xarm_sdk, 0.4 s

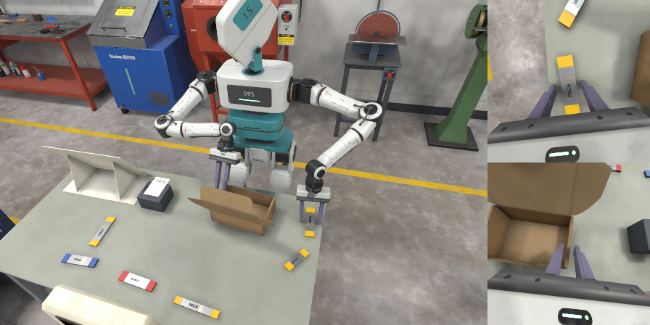R 454 -55 910, 51 -5 -86, -9 -100 0, 26. L 464 346 817, 17 2 -99, 11 -99 -1, 63. Base. Camera 1276 380 1869, -70 -27 -67, -30 95 -7
right.set_servo_cartesian([454.2, -54.8, 909.7, -179.8, -31.1, -5.4])
right.set_gripper_position(170)
left.set_servo_cartesian([464.1, 345.6, 817.2, -179.7, -9.9, 6.5])
left.set_gripper_position(417)
base.move(0.0, 0.0, 0.0)

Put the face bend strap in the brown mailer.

right.set_servo_cartesian([454.4, -54.8, 910.7, -179.8, -31.2, -5.4])
left.set_servo_cartesian([464.4, 345.7, 812.0, -180.3, -9.9, 6.5])
left.set_gripper_position(14)
base.move(0.0, 0.1, 0.0)
